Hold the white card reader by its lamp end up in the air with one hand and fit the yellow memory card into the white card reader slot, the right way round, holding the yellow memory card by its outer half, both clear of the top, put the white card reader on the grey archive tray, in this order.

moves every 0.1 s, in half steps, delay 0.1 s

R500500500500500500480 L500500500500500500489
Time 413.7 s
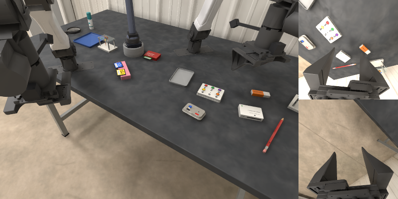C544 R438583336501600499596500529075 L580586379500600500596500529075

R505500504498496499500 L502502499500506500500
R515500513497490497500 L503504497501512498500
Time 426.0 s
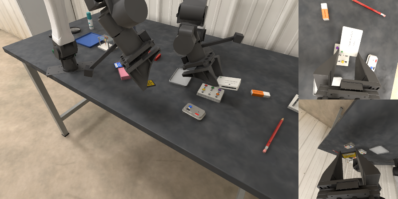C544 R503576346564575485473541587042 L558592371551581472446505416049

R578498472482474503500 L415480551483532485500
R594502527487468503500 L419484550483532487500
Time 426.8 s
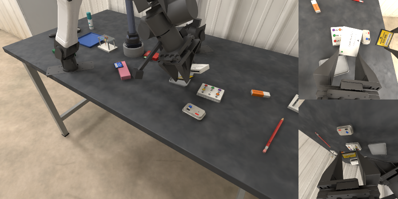C544 R533577364566575500443551564042 L539588382548571450427502432049

R523502529
R511502512
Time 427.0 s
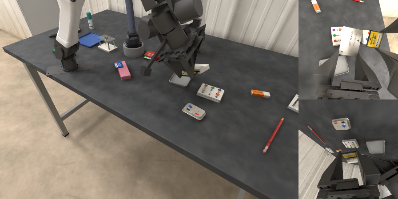C544 R536577367566575503440551562042 L540588382548572450427502432049

hold
hold
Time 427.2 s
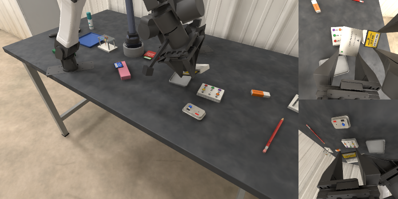C544 R536577368566575503440551562042 L540588382548572450427502432049

R500506508508502492500
R498512514517506484500
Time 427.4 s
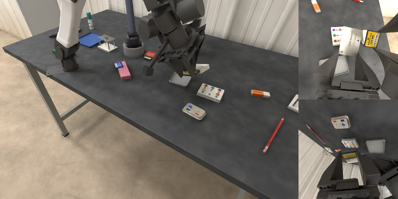C544 R536578368567574504441551563042 L540588382548572450427502432049

R500510515517506484500
R502504509512502487500
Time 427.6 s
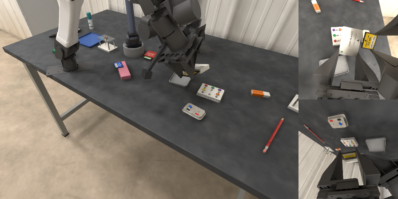C544 R536579369570571506444550566042 L540588382548572450427502432049

R506498508 L501496498
R510498509504498495500 L499494498
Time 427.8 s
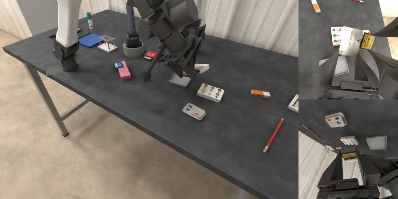C544 R537579371573568508446550568042 L539588382548572450427502432049

R509498507 L499494496496500501500
R507502504502498499500 L501492496
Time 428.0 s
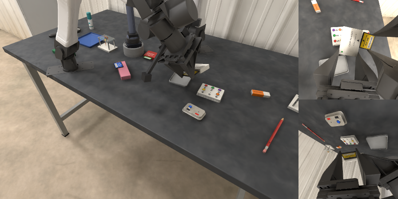C544 R537579371574567509447550568042 L539588382548571449427501432049

R503508503501500502500 L501490496494500498500
R501510502499502504500 L501490496494500498500
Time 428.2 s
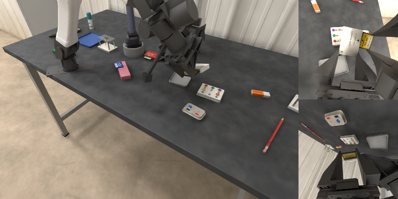C544 R538579371574567509446549568042 L539588382548571449427501432049

R496512505498502506500 L502488492492500498500
R493514509500502508500
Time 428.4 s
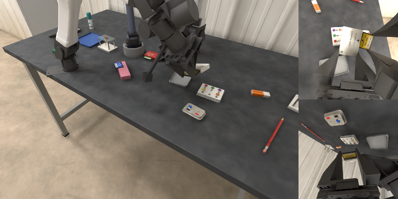C544 R538580372573568508446550568042 L540588382548571449427501432049

R492514512502502509500 L501486490
R491514516503500511500
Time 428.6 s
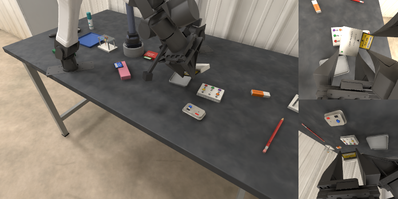C544 R538580372573568508446549568042 L540588382548571449427501432049

R498512516499496512500 L499486489
R504506514495494511500 L499488489492500498500
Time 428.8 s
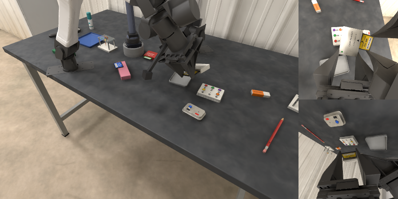C544 R538580373571571507445549568042 L540588382548572450427502432049

R511502513496492507500 L496490491
R516498511497492503500 L494490492494500500500
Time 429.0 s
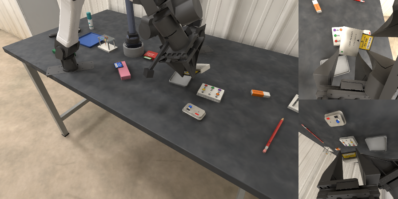C544 R539580373569573506443549565042 L540588383549572450427503432049

R514496510 L494490490
hold
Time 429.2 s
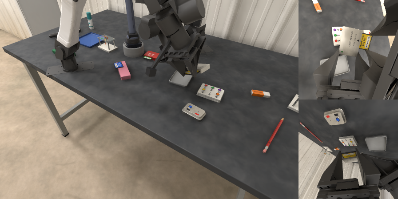C544 R540579374568573506441549564042 L540588382548572451427502432049

hold
R518488503496496491500 L491500493497504503500
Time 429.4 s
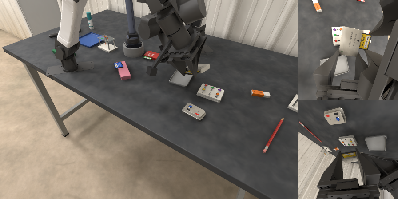C544 R540579374568573506441549564042 L540588382548572451427502432049

R529478502494496486500 L487506496500504506500
R532476503494496486500 L487506496500504506500
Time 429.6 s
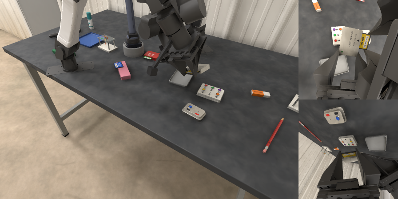C544 R540579374568573506441550564042 L540589383548573450427502432049

R534476505496494486500 L485504494
R532476505496494484500
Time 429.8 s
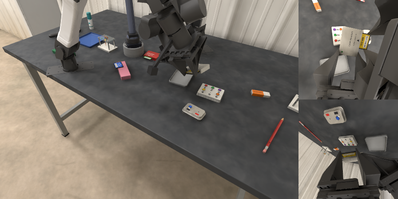C544 R541579374568573505441550563042 L540589383548573451427502432049

hold
hold
hold
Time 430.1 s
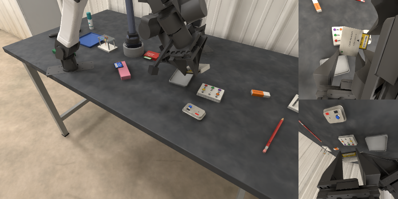C544 R541579375568573505441550563042 L540589383548572451427502432049

R529480508500492485500 L483500487496506507500
R532480517502490484500 L480496482493506509500
R545472533506484479500 L466490472488510511500
R559462550513476470500 L451486461485514517500
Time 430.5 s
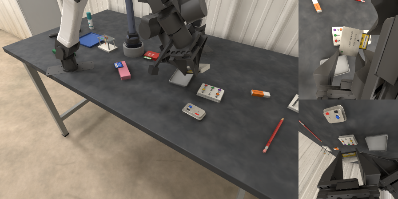C544 R541579375568573506441550563042 L540588383548572450427502432049

R571450566517468463500 L436480449479518521500
R580440579518462457500 L423476441474522526500
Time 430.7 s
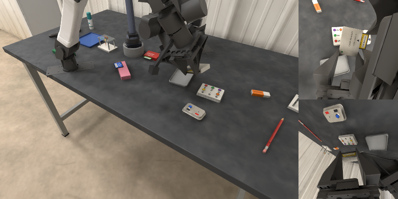C544 R542579376569572506441551563042 L539588382547573450427501432049

R582436584519458455500 L418474435472524527500
R580436583 L418474435
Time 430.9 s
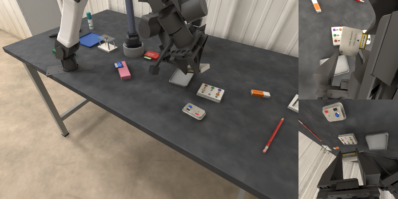C544 R543578376570571508441551563042 L539588382546573450426500432049

R568446569515464463500 L431476441475520522500
R556456551513472468500 L443482451481518517500
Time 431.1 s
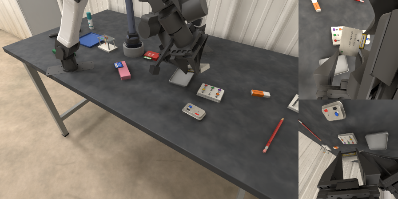C544 R543578377570571508441551563042 L538588382546573450427499432049

R545466538510478474500 L456486458486514513500
R535474524505484481500 L467490468489512509500
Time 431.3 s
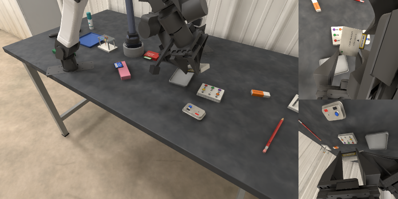C544 R542578376570571507441550563042 L539588382547573450427500432049

R525484513502490486500 L479494478492508506500
R514492502498496491500 L489498488495506503500
